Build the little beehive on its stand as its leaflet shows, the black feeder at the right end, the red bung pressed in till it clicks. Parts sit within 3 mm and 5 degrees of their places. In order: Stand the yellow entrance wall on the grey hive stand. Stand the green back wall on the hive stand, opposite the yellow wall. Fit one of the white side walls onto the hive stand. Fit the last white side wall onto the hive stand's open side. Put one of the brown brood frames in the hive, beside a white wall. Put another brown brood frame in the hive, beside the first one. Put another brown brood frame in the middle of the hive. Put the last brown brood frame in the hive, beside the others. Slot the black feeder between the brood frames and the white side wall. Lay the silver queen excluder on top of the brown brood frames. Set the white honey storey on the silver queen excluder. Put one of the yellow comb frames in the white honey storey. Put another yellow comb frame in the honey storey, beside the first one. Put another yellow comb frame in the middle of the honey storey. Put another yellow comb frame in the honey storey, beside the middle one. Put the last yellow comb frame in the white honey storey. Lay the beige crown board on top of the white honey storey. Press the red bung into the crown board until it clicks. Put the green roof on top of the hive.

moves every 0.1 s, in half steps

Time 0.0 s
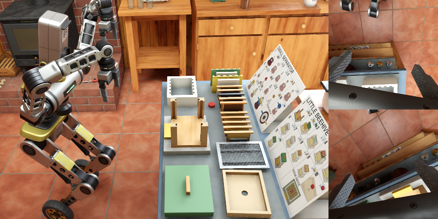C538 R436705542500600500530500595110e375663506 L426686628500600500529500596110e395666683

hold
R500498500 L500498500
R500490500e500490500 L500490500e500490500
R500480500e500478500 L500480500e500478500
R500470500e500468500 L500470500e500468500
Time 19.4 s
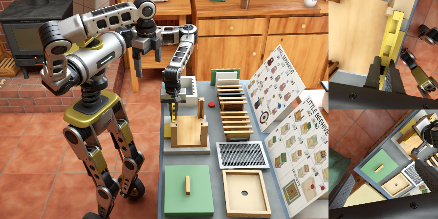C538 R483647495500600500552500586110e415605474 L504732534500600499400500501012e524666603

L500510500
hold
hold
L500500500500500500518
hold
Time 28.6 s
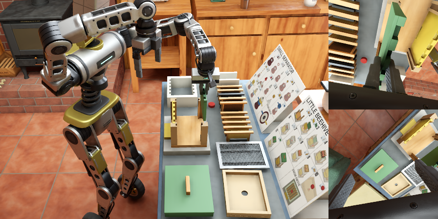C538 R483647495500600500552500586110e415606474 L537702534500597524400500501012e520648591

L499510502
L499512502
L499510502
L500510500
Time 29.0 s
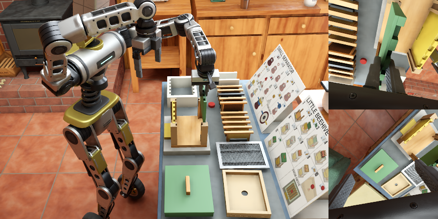C538 R483647495500600500552500586110e415606474 L537705534500597524400500501012e521649592

L502510501
hold
L500502500
hold
hold
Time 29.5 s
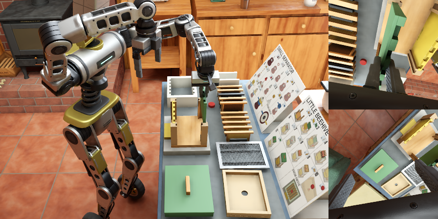C538 R483647495500600500552500586110e415606474 L537706534500597524400500501012e521650592

L500516500
L500536500
L500554500
L500562500
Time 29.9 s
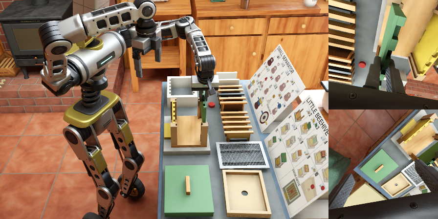C538 R483647495500600500552500586110e415606474 L537713534500597524400500501012e521653591

L500566500
L500566500
L500558500
L500548500
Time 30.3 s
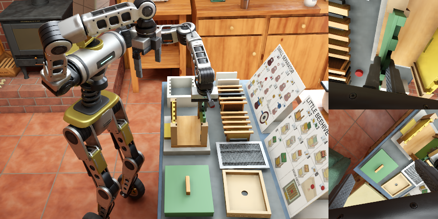C538 R483647495500600500552500586110e415606474 L537726534500597524400500501012e522660591

L500532500
L500520500
L500510500
hold
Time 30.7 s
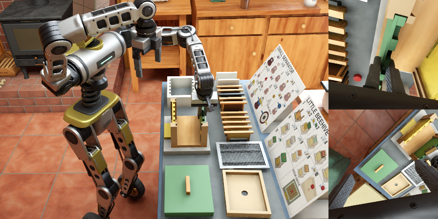C538 R483647495500600500552500586110e415606474 L537732534500597524400500501012e522662590

hold
L500502500500500500518
hold
hold
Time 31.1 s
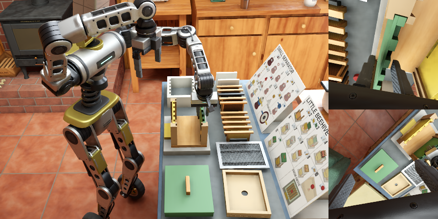C538 R483647495500600500552500586110e415606474 L537732534500597524400500501030e522662590

hold
L500488500
L500470500
L502450505500498500500
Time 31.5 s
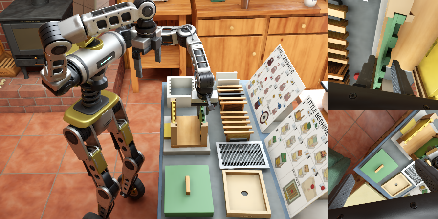C538 R483647495500600500552500586110e415606474 L537730534500597524400500501030e522661590

L508436518497492501500
L517446537497482501497
L526478560496472500500e506486561
L532504575496466500500e506498571
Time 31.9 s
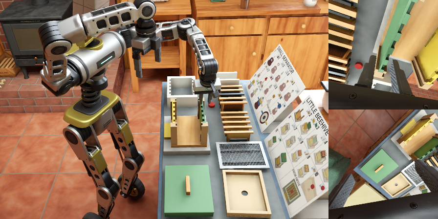C538 R483647495500600500552500586110e415606474 L540720540498598522400500492027e523656599

L535512579496464499500e502504576
L535514579496464499500e498506575
L536512577494464498500e495506571
L535512579494464498500e492506568
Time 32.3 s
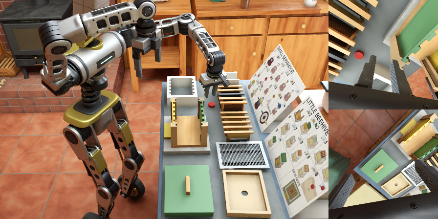C538 R483647495500600501552500586110e415605474 L548722559493598516407500463027e523657615

L535512579494464498500
L535512579496464499500
L536514577497464497500
L538512578497464497500
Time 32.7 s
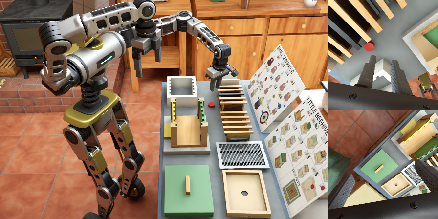C538 R483647495500600501552500586110e415606474 L556725576491599511421500439027e520659628

L538512578495464496500
L538512578496464494500
L537512580498464495500
L535512579497466497500
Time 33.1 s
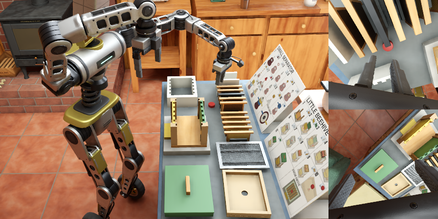C538 R483647495500600500552500586110e415606474 L564728593492600506440500420027e516662639

L536512577498464495500
L538512578498464495500
L540512578498464495500
L537512580498464495500
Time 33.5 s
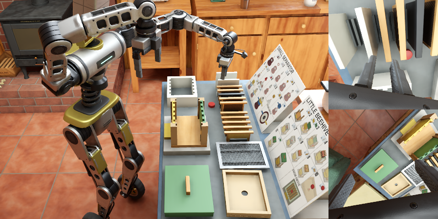C538 R483647495500600500552500586110e415606474 L572730610495600502464499407027e513664644

L537512580500464494500e494498509
L536510577500466494500e495500507
L536508571500468494500
L527510561500474496500
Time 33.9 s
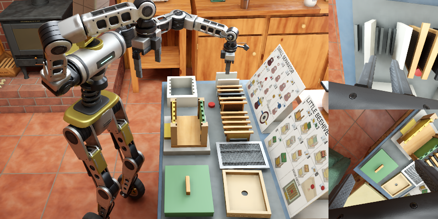C538 R483647495500600500552500586110e415606474 L579732624498600500486500401027e513665646

L522506541500482496500
L512504524501488498500
hold
L501500503
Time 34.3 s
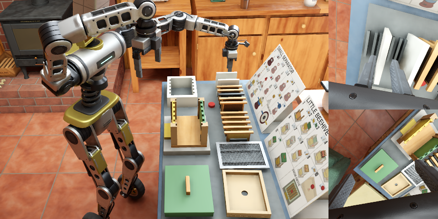C538 R483647495500600500552500586110e415606474 L583734632500600500499500400027e513666645

hold
hold
L500516500
L500532500
L502540501
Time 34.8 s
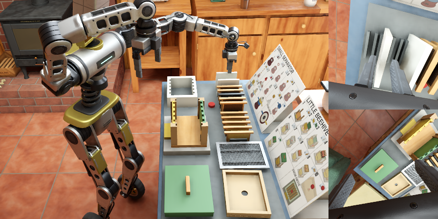C538 R483647495500600500552500586110e415606474 L583737633500600500499500400027e514667644

L502540501
L500532500
L500520500
L500510500
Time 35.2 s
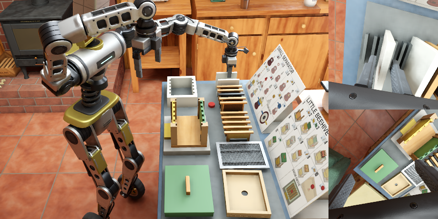C538 R483647495500600500552500586110e415606474 L583744633500600500499500400027e514670642

hold
hold
L500500500500500500473
hold
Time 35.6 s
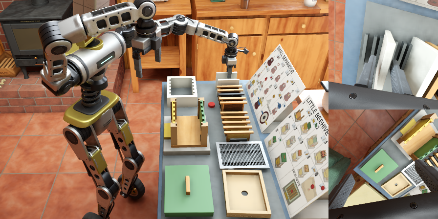C538 R483647495500600500552500586110e415606474 L583744633500600500499500400022e514670642

hold
hold
L500496500
L500480500
L498458499
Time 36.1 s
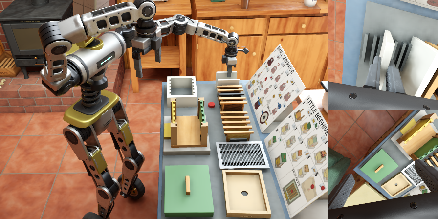C538 R483647495500600500552500586110e415606474 L583743633500600500499500400011e514669643

L495430496
L492410488
L484404476
L472408463
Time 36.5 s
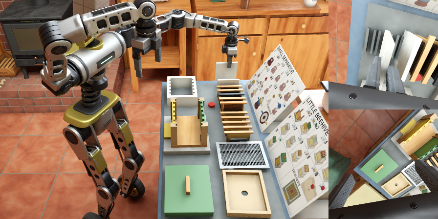C538 R483647495500600500552500586110e415606474 L581725630500600500499500400011e512663647

L458422449
L449436434e481478520
L443454423
L438470419
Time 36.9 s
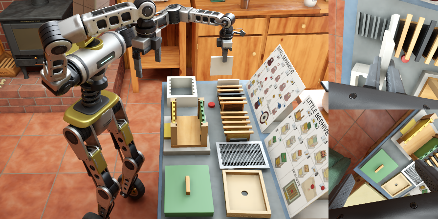C538 R483647495500600500552500586110e415606474 L571711617501600500499500400011e508659652

L435480416
L435482414
L434482413
L434484413
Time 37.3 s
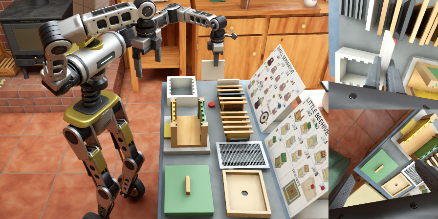C538 R483647495500600500552500586110e415606474 L557706599500600500499500400011e508658651

L435484414e514478476
L435484414
L435484414
L433484415
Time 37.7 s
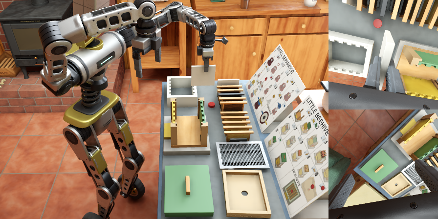C538 R483647495500600500552500586110e415606474 L543703580500600500499500400011e512654645

L435484416
L437484416
L438488419
L445494428e516474444
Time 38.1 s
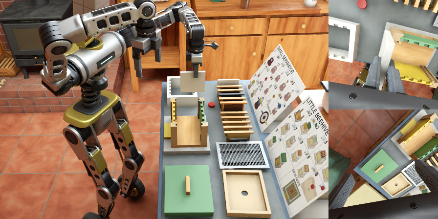C538 R483647495500600500552500586110e415606475 L531700564500600500499500400011e517649633

L465510454
L484522481
L495520496
hold
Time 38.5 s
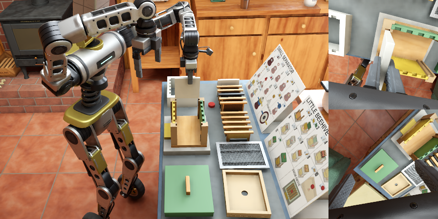C538 R483647495500600500552500586110e415606474 L524703556500600500499500400011e518648628

hold
hold
L500502500
L500506500
L500510500
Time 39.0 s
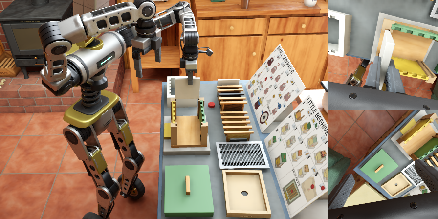C538 R483647495500600500552500586110e415606474 L524704556500600500499500400011e518648628

L502510501
L502512501
L500512500
L500512500
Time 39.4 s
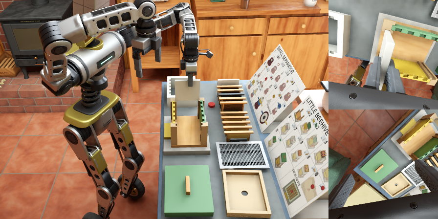C538 R483647495500600500552500586110e415606474 L524706556500600500499500400011e519649628

hold
L500502500
hold
hold
L500516500
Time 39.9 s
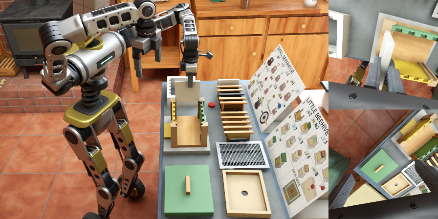C538 R483647495500600500552500586110e415606474 L524707556500600500499500400011e519650628

L500536500
L500554500
L500562500
L500566500
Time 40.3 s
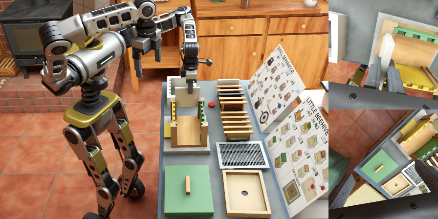C538 R483647495500600500552500586110e415606474 L524716556500600500499500400011e520654627

L500566500
L500558500
L500548500
L500534500e502506494
